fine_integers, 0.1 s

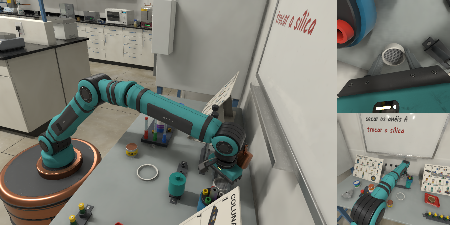R 994 -287 16, 11 11 -99, -70 71 0, 58. Camera 855 -831 588, -12 87 -49, 98 18 7
99380,-28683,1598,-11417,27765,879,5831

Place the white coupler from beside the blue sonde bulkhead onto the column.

99281,-28845,3700,-11296,27819,892,5431
